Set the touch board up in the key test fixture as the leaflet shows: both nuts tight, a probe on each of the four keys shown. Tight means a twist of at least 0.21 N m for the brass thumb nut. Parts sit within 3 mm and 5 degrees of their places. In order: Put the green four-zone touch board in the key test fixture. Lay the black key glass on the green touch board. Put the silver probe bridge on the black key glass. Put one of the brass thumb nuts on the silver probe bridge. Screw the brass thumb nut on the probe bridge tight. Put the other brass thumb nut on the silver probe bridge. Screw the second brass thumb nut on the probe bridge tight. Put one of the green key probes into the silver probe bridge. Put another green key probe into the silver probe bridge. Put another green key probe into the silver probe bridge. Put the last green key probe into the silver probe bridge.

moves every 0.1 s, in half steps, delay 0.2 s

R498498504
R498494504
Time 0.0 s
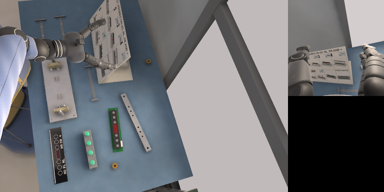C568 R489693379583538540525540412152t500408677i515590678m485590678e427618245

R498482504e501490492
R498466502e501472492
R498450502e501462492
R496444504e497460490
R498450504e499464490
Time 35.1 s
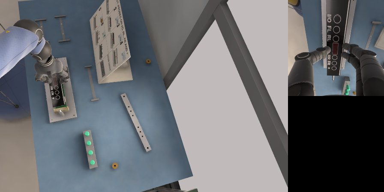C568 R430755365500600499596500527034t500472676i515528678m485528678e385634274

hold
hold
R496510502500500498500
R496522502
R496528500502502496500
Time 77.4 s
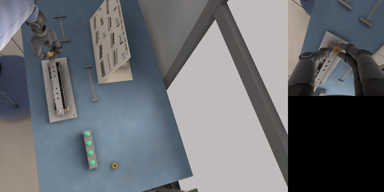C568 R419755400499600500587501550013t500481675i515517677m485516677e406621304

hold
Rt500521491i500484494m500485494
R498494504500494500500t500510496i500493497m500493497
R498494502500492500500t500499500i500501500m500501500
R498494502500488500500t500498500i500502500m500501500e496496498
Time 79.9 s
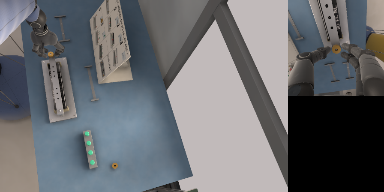C568 R420755401499600500401499483030t500473677i515525678m485526678e405614308

R496498502500402500500e496494498
R496498502502404500500
R496498502502404500500e496494498
R496498502500404500500
R496496502500402500500
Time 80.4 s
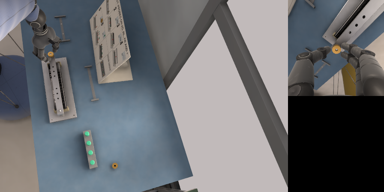C568 R419755401499600500452500412030t500473677i515525678m485526678e404612309

R496498502500402500500e496498496
R496498500502404500500
R496498500502404500500e494494499
R498498500500404500500
R498496500500402500500
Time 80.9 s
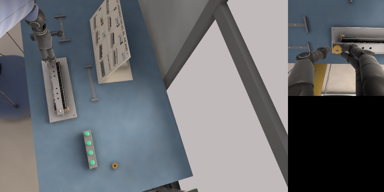C568 R418755401499600500539501408030t500473677i515525678m485526678e403610310

R498498500500402500500e496498496
R498498500500404500500
R498498502500416500500e498496498
R498498502500450500500
hold
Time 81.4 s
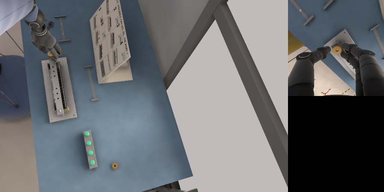C568 R418755400499600500596500472030t500473677i515525678m485526678e403608312

hold
R498496502500504500500t500502500i500499500m500499500
Rt500505500i500496500m500495500
R498496502500504500500t500505500
R498496502500506500500t500505500i500496500m500495500
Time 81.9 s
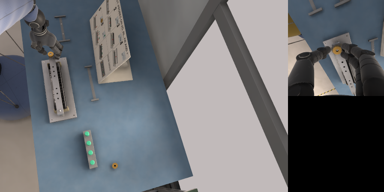C568 R418755400499600500599501485029t500474677i515525678m485525678e403608312

R498498502500510500500t500505500i500496500m500495500
R498498502500516500500t500505500i500496500m500499500
R498498502500528500500t500501500i500501500e497504494
R498498502500546500500t500510496i500494498m500493497
R498498504500568500500t500519491i500487495m500485495
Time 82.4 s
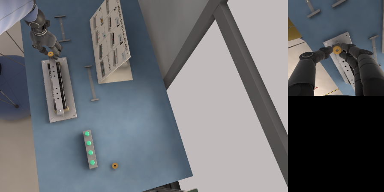C568 R418755400499600500597501475018t500480677i515520678m485521678e403608311

R498498504498586498500t500525487i500480492m500481492e505508493
R498496504498594498500t500524488m500483493e504504498
R500496504498596500500m500483493
R500496502500596500500e499510488
R498496502500596500500
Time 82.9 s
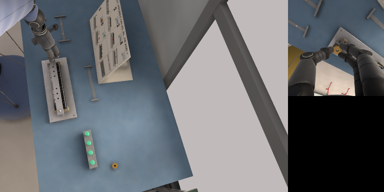C568 R419755401500600500557500418013t500483676i515519677m485517677e404610311

R498496502500596500500e499508492
R498496500498596500500
R498496500498596500500
R496496500498596500500e501510490
R496496500500596498500
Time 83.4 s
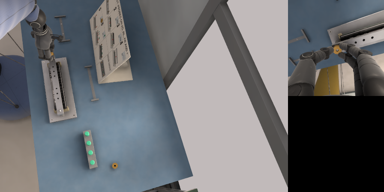C568 R419755401499600500472500404013t500482676i515519677m485517677e404612309

R496496500498596498500e501508492
R496496500498596500500
R496496500500596500500e499508490
R494496501500596500500
R494496501500596500500
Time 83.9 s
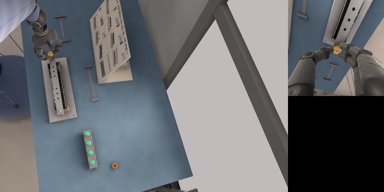C568 R420755401500600500408500462013t500482676i515518677m485517677e405614308

R494496503500594500500e499510490
R494494503498596500500
R494494503498596500500e501508494
R494496503500594500500
R492494503500594500500e499512488
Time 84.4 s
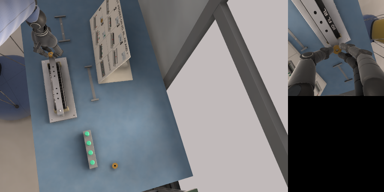C568 R420755400500600500412500548013t500482676i515518677m485517677e405616307

R494494503500596500500e497506492
R494496505500596500500
R494494505500596500500e499510490
R494494505500596500500
R494494505500596500500e499508492
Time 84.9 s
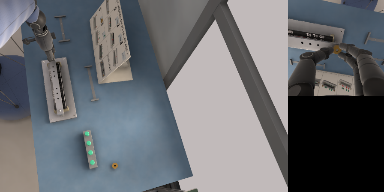C568 R420755399500600500482500598013t500482676i515518677m485517677e405618305

R495494507500594500500
R495494507500594500500e499508492
R495494507500596500500
R497494506500596500500e499508492
R497494506500584500500
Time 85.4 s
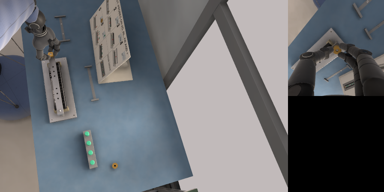C568 R419755399500600500564500577013t500482676i515518677m485517677e406620304

R496494504500550500500
R498494504
hold
Rm500484494
Rt500516493i500488495m500490496
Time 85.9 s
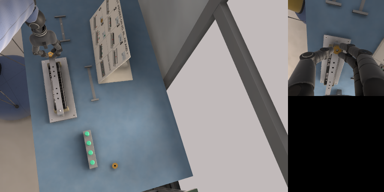C568 R419755400499600500593501537013t500482676i515518677m485517677e406621304

R498494504500496500500t500504499i500497499m500497499
R498494504500494500500t500499500i500501500m500501500
R498494504500492500500t500498500i500502500m500502500
R498496504500486500500t500497500i500503500m500503500
R498496502500474500500t500495500i500505500m500505500e496498498
R498498502500456500500t500494499m500506500
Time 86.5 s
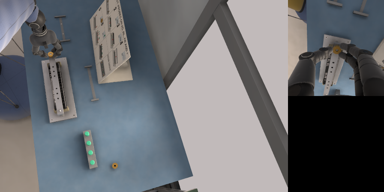C568 R419755400499600500590501543019t500478677i515521677m485520677e406621304

R498498502500430500500t500496500m500506501
R500498500500412500500t500498500i500502500m500503500e496496496
R500498500500404500500m500501500
R500498502500404500500e496494498
R500498504502402500500
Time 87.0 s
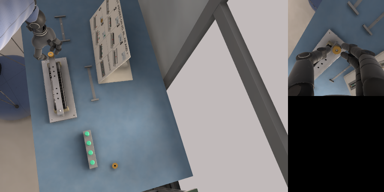C568 R419755400499600500546501589030t500473676i515525678m485526678e406619305

R500496504502402500500e496496498
R498498502500402500500
R498498504500404498500e498492502
R500498504500404500500
R500496504500404500500
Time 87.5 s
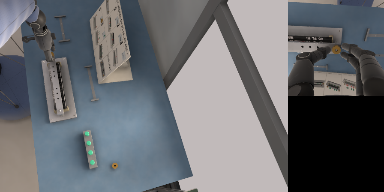C568 R419755400500600500458500591030t500473676i515526678m485526678e405617306

R498498504500404500500e498496500
R496498504500402500500
R498498504500402500500e498494502
R498498504502404500500
R496498504502404500500e496494498
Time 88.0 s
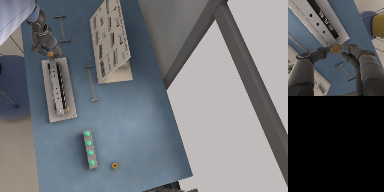C568 R420755400499600500403499524030t500473676i515526678m485526678e405615308

R496498502500404500500
R496496504500404500500
R496498504500402500500e498496500
R496498502500402500500
R496498502502402500500e494494499
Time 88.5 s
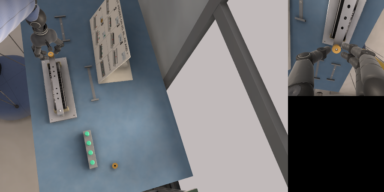C568 R419755401499600500421499439030t500473676i515526678m485526678e405613309

R496496502502404500500
R496496502500404500500
R496498502500404500500e498496500
R496500502500404500500
R496498500502402500500e494496497
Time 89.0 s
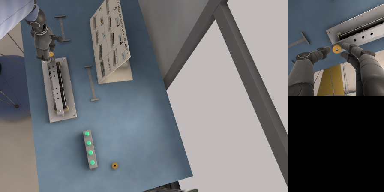C568 R419755401499600500498500400030t500473676i515526678m485526678e404611310

R498498500502402500500
R498496498500404500500e496496496
R498498500500404500500
R498498502500402500500e496494498
R498498500500402500500
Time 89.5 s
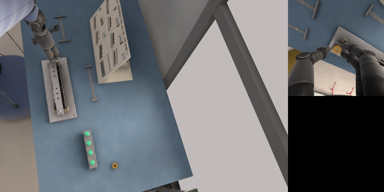C568 R418755400499600500577500436030t500473676i515526678m485526678e403610311

R498496500500422500500e496494496
R498498500500460500500
R498498502500488500500
hold
hold
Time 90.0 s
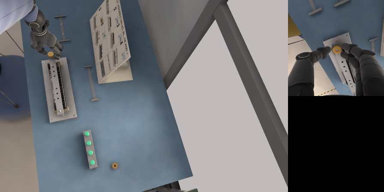C568 R418755400499600500599501486030t500473676i515526678m485526678e403608312

R498496502500504500500t500504500i500496500m500496500
hold
R498496502500504500500t500504500
R498498502500506500500t500504500i500496500m500496500
R498498502500510500500t500504500i500496500
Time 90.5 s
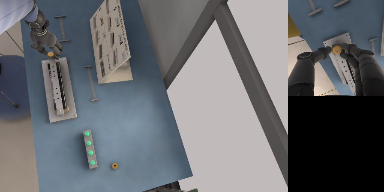C568 R419755400499600500599501484023t500477676i515522678m485523678e403608311

R498498502500514500500t500504500i500496500m500496500
R498498502500528500500t500504499i500498500m500498500
R496498504500548500500t500513495i500491497m500491497e500504496
R498498504498570498500t500521490i500484494m500484494
R498498504498586498500t500523488i500482492m500483492
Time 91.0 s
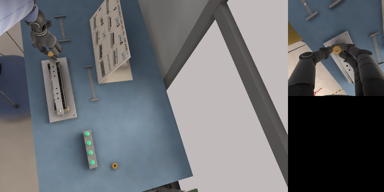C568 R418755400499600500592501462016t500481676i515519678m485519678e403609311

R498496504500594500500t500524489i500481492m500482493e501512490
R498496502500596500500
R498496502500596500500e499508492
R498496502498596500500
R498496502498596500500
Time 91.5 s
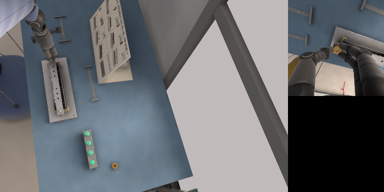C568 R419755401500600500533500406013t500482675i515518677m485517677e404610310

R498496502500596500500e501512490
R496496500500596500500
R496496500498596500500e501508492
R496496500498596500500
R496496500498596500500e501510492
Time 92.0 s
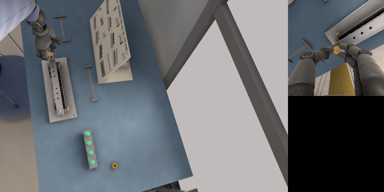C568 R420755401499600500447500415013t500482676i515518677m485517677e404613309

R496496500500596500500
R494496501500596500500e499510492
R494496501498596500500
R494496503498594500500
R494496503500594500500e499510490
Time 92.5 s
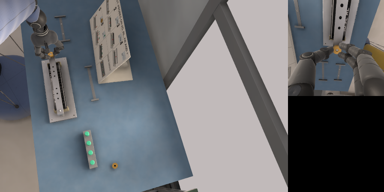C568 R420755400500600500401500488013t500482676i515517677m485517677e405615308

R494496503500596500500
R494496503498596500500e501510492
R494496503498596500500
R494496505500596500500e499510490
R494496505500596500500
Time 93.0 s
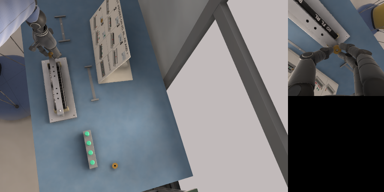C568 R420755400500600499428500569013t500482676i515517677m485517677e405617306

R494496505500594500500e501510490
R494496505500596500500
R494496505500596500500e499510488
R494496505500594500500
R494494505500596500500e497506490
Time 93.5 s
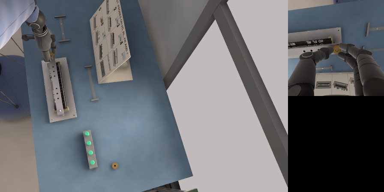C568 R419755399500600500508500600013t500482676i515517677m485517677e406619305

R495494507500596500500
R497496506500596500500e501512490
R497496506500596500500
R496494504500584500500e497506490
R498494504500548500500
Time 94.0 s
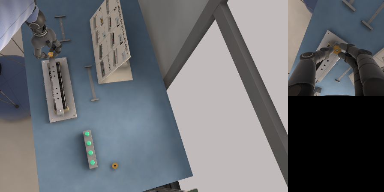C568 R419755400499600500582501557013t500482676i515517677m485517677e406621304

R498494504500516500500
hold
hold
Rt500516493i500488495m500489496
R498496504500494498500t500504499i500497499m500497499
R498496504500492498500t500499500i500501500m500501500
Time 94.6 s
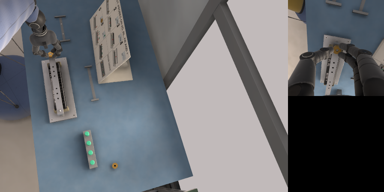C568 R419755400499600500593501537013t500482676i515518677m485517677e406621304

R498494502500488500500t500498500i500502500m500502500
R498496502500476500500t500497500i500503500m500503500
R498496502500460500500t500495500i500505500m500505500
R498498502500436500500t500494500i500506500m500506500e497500494
R500498502500416500500i500504500m500506500
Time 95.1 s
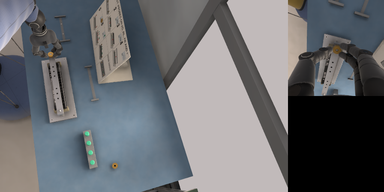C568 R419755400500600500587500550020t500478676i515521678m485520678e406621304

R500498502500406500500m500503500e496496496
R500498502500404500500
R500498502500402500500e496494498
R500498502500402500500
R500498504500402500500e498496498
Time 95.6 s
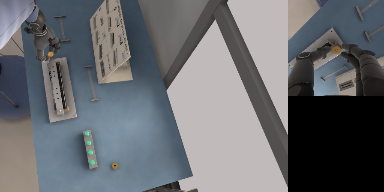C568 R419755400500600500525500597031t500472677i515526678m485526678e405619305

R498498504500402500500
R498498504500400500500e498494500
R498498504500400500500
R500496504500402500500e498496500
R498498504500402500500e498496500
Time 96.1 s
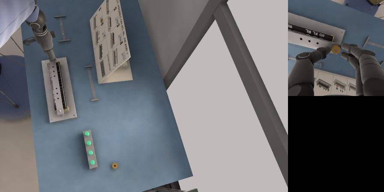C568 R420755400500600500438500579031t500472677i515526678m485526678e405617306

R498498504500402500500e496492500
R496498504500402500500
R496496504500402500500e498496498
R496498502500402500500e498494500
R498498502500402500500
